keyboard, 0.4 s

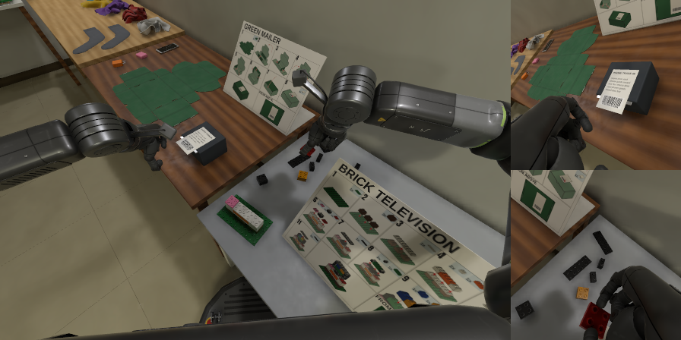R 139 415 363, -34 93 -13, 57 31 76, 16, tips 18 24 107, 17 66 108, 6 45 63, -10 42 56, -22 42 51. L -251 433 357, 0 100 0, 7 0 -100, 28, tips 16 -17 106, 16 -76 107, 7 -44 74, -10 -41 66, -22 -39 59. Base. Camera 634, 0 81 58, 100 0 0

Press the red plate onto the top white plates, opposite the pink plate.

R> a86 f23 s53 k4 e5 l7 x15 L> a1
